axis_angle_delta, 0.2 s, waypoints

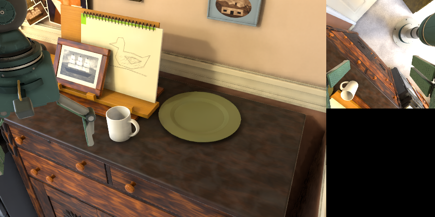R 168 -489 1190, -2 -2 -100, -4 100 -2, 164. Camera -329 -580 1638, 76 -25 -60, -31 -95 0

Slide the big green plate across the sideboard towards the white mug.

position: 4.3 -8.2 -2.8; rotation: -0.38 0.36 0.85 15.0; gripper: 10.2
